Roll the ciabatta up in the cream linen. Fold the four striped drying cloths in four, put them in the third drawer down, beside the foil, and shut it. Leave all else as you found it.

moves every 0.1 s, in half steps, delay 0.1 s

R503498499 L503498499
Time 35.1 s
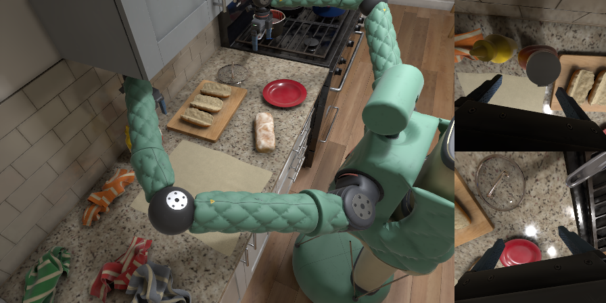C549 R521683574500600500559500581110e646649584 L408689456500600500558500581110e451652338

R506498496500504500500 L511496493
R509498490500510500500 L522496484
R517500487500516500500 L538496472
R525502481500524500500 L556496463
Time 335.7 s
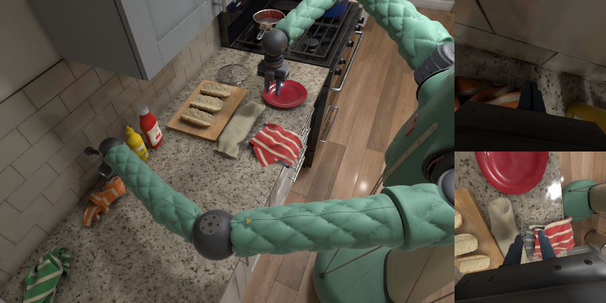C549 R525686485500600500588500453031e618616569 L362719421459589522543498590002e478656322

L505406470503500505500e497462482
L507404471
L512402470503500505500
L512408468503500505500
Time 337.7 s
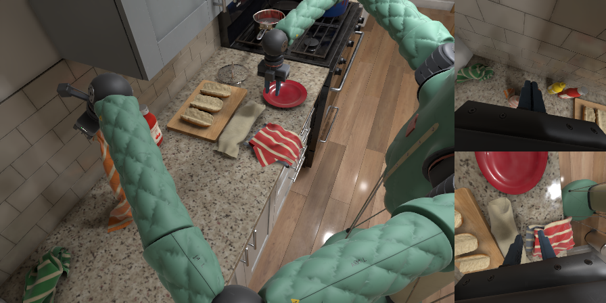C549 R525685485500600500588500453031e618616570 L393625388435572525536501593002e492618269

L562420482504496508500
L564424485504496508500
L563428487502496507500e510478488
L560432490502496507500e512472489
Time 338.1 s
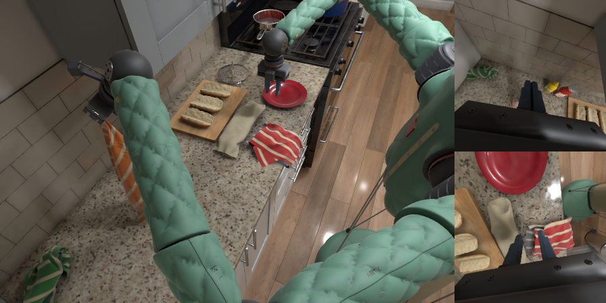C549 R525685485500600500588500453031e618616570 L407609385430567524533500594002e496613263

L551446491503496505500
L535466495501498503500
L518482497
hold
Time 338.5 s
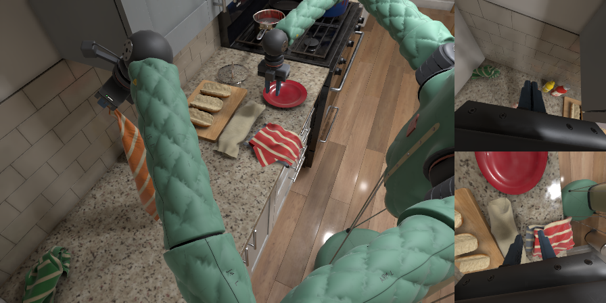C549 R525685485500600500588500453031e618616569 L415601383428565524531500595002e498609260

L503498499
hold
hold
hold
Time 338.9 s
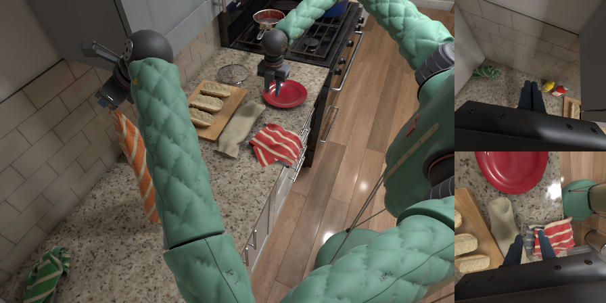C549 R525685484500600500588500453031e618616569 L415601383428565524531500595002e498609260

L504494499
L504494499
hold
hold
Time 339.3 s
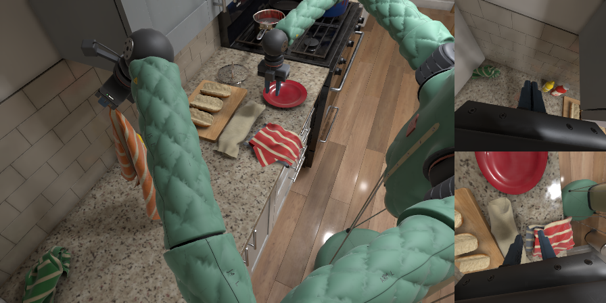C549 R525685485500600500588500453031e618616569 L415601383428565524531500595002e498609260

hold
hold
hold
hold
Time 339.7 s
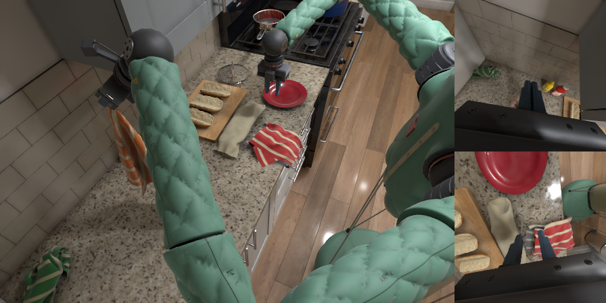C549 R525685485500600500588500453031e618616569 L415601383428565524531500595002e498609260

B497501500
B487503500
B473506500
L513490492501500503500 B460509499
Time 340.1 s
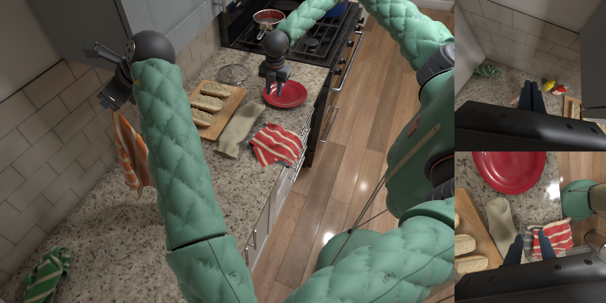C549 R529686482500600499588499453031e623616566 L418602381428565523531500595002e504609257

B450511499
B444511500
L501498498 B441512500
B445512499
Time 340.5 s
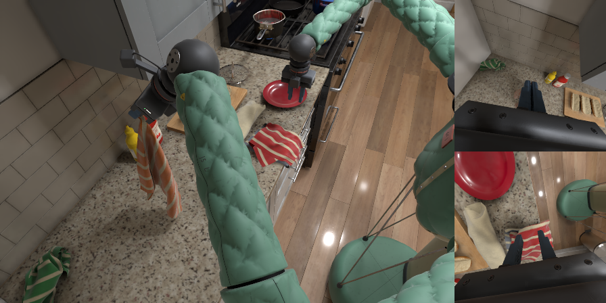C549 R552685468499600500588501453031e645616554 L442599367427564524532500595002e524609244

B453511499
B461509499
B475506500
B488503500
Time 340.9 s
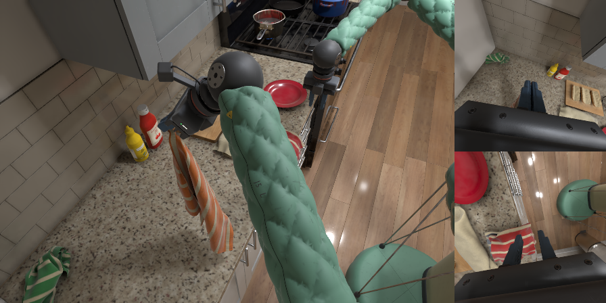C549 R565685460500600500588500453031e658616544 L455601359428564524532500595002e537610236

hold
hold
hold
hold
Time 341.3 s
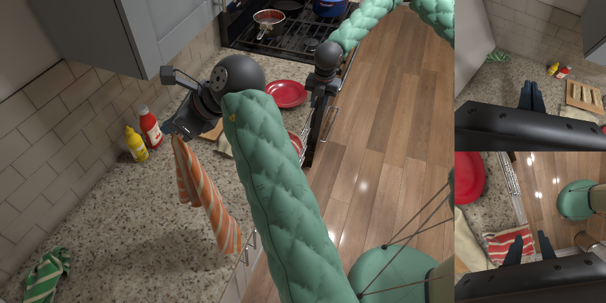C549 R565686460500600500588500453031e659616544 L454602360428565524532500595002e538610235

hold
hold
hold
hold
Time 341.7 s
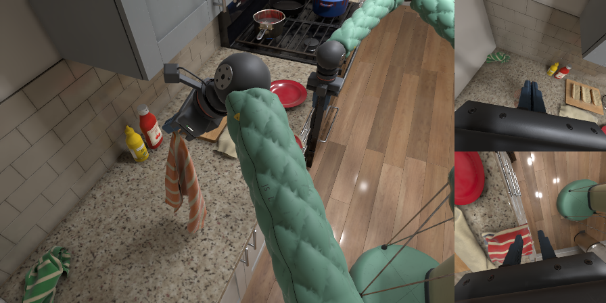C549 R566685459500600500588500453031e659616544 L456600359427564524532500595002e538609235

hold
hold
hold
hold
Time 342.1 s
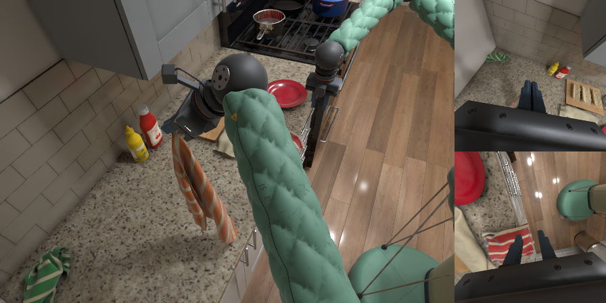C549 R566686460500600500588500453031e659616544 L455601359428565524532500595002e538609235

hold
hold
hold
hold
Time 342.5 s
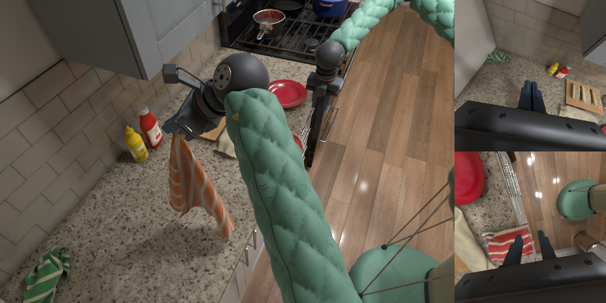C549 R566685460500600500588500453031e659616544 L455601359427564524532500595002e538609235

hold
hold
hold
hold
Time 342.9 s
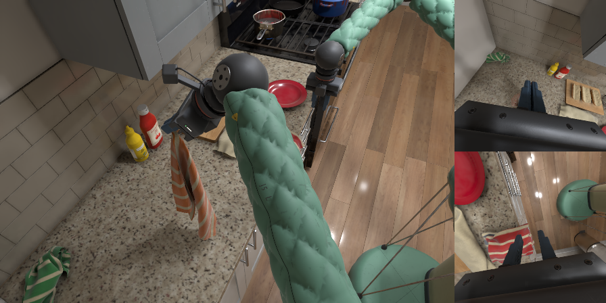C549 R566685460500600500588500453031e659616544 L455601359427564524532500595002e538609235

hold
hold
hold
L508496507504502495500
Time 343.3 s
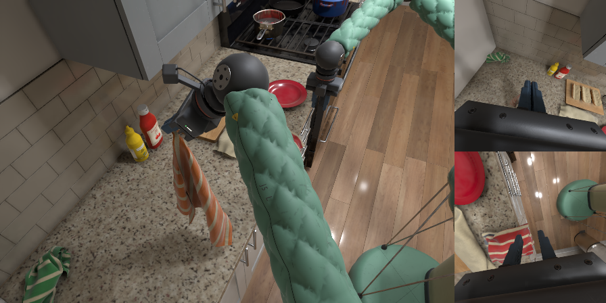C549 R566685460500600500588500453031e659616544 L455601359428564524532500595002e538609235

L514496515506504489500
L519496525510506482500
L523496535514506475500
L525494540515508471500
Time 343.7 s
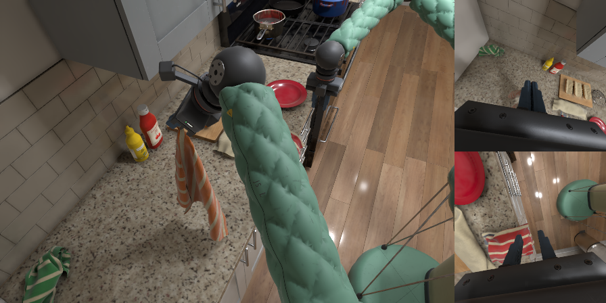C549 R566685460500600500588500453031e659616544 L459600364437571532535489593002e536610238

L528494543518510470500
L529494541518510470500e480506536
L529492541518508470500e480508538
L531490541518508470500e479510539
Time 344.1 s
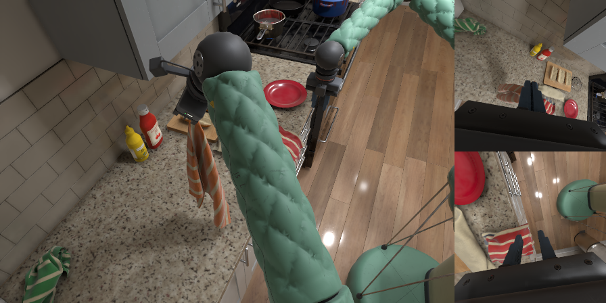C549 R566685460500600500588500453031e659616544 L464600374457578545536469588002e533610244

L531492541519510468500e480516538
L529492541519510468500
L529492541518508470500
L529492541518508470500
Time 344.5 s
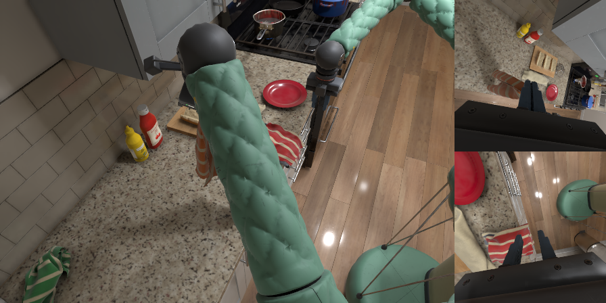C549 R566685460500600500588500453031e659616544 L470598383480579558532450580002e530613250

L527490540518510470500
L529488541518510470500
L530488539518508470500
L530488539517508472500e480524542
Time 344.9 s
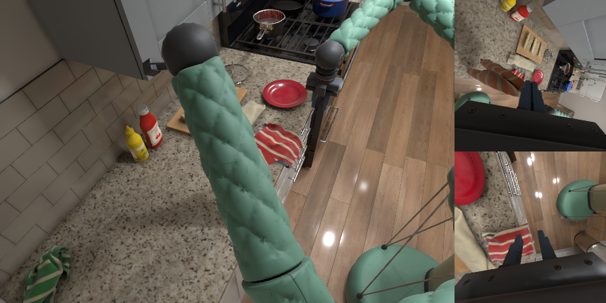C549 R566686460500600500588500453031e659616544 L476597392502573568523433571002e527618257

L525490533515508473500e483522539
L521490526513508479500e488518532
L513494517509504484500e489520528
L508494507
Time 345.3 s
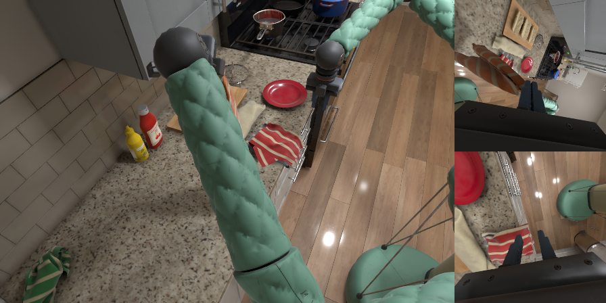C549 R566686460500600500588500453031e659616544 L480595399517565574515424563002e525621261

hold
hold
hold
hold
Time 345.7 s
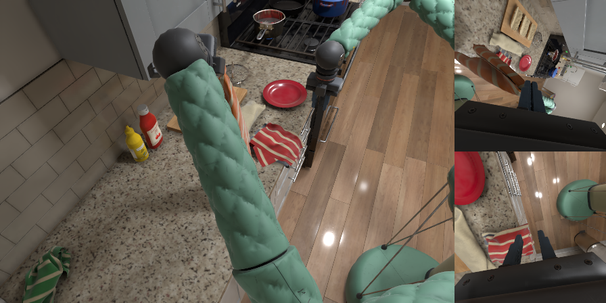C549 R566685460500600500588500453031e660616544 L480595399517565574514424563002e525621261

hold
L501498498
L499498496
L501498496
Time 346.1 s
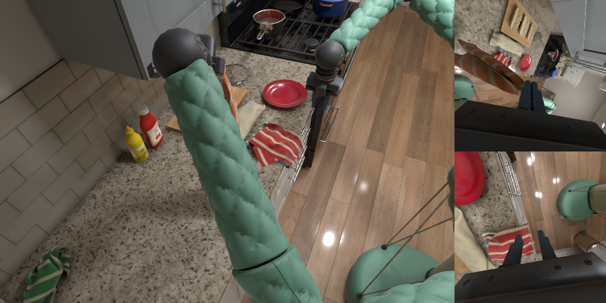C549 R566686460500600500588500453031e659616544 L480595399517565574514424563002e525622261

hold
hold
hold
hold
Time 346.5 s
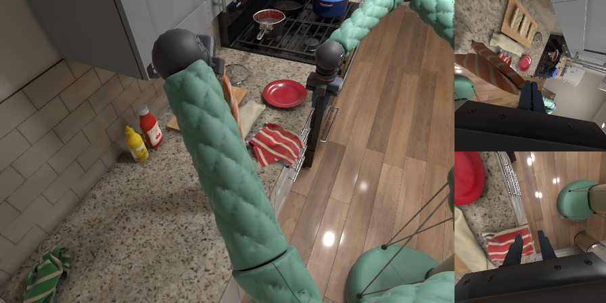C549 R566685460500600500588500453031e659616544 L480596399517565574514424563002e525622261

hold
hold
hold
hold
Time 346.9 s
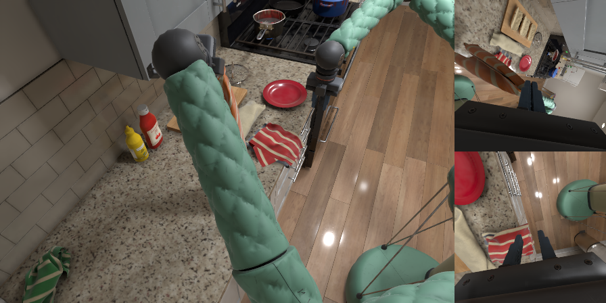C549 R566685460500600500588500453031e659616544 L480596399517565574514424563002e525622261

hold
hold
hold
hold
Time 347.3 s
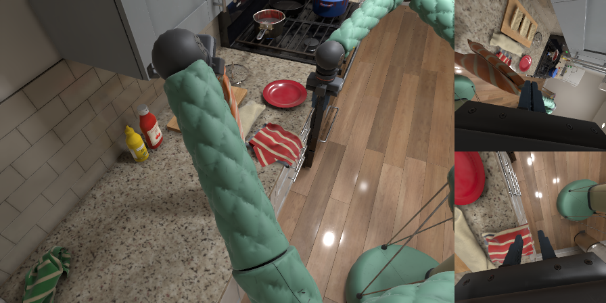C549 R566685460500600500588500453031e659616544 L480596399517565574514424563002e525622261

hold
hold
hold
R502496494497502501500
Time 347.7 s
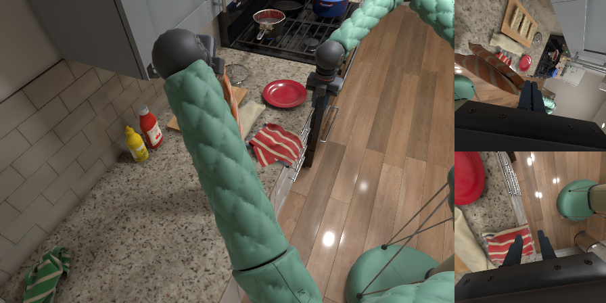C549 R566685460500600500588500453031e659616544 L480596399517565574514424563002e525622261

R500496485496504501500
R502498475491506501500e483500495
R500498462487508502500e481498494
R498496453483510501500e480502496
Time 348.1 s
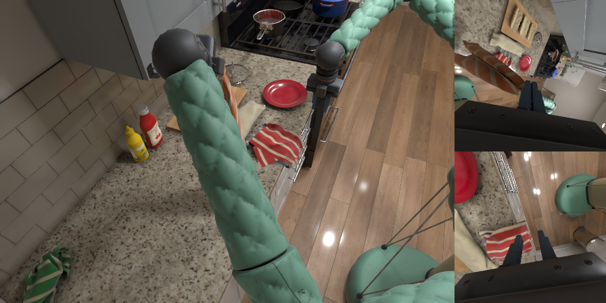C549 R566685455499600493586498449031e659616544 L480596399517565574514424563002e525621261

R499494443477514501500e479504493
R498490434474518502500e479502493
R499486424468520500500e479502493
R499482418465524497500e477502493
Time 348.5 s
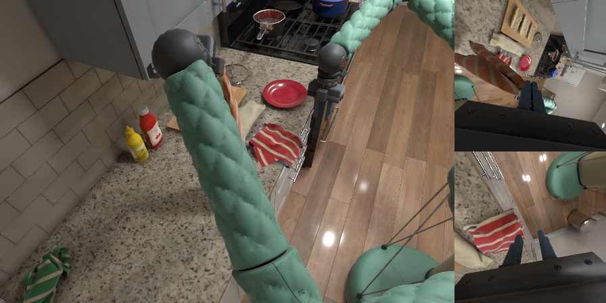C549 R565684441496597474579487440031e656615543 L480596399517565574514424563002e525622261

R499476411462528494500e475500492
R498470407458530493500e472502489
R495464404457532490500e471502491
R493456403454536485500e473506493
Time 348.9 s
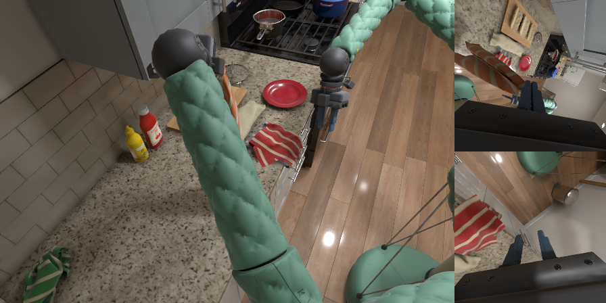C549 R564678421493585448563463431031e653614542 L480596399517565574514424563002e525622261

R493448405451540482500e475504492
R489442408448542479500e474500490
R486436414447542475500e471504491
R481430421445544470500e471508491
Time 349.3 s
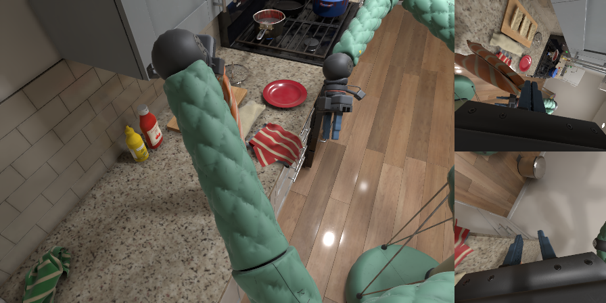C549 R561667402485563424533430436031e648612540 L480595399517565574514424563002e525621261

R477428428444546465500e471510491
R471430438445546463500e471510491
R466430449443548461500
R462434461444548457500
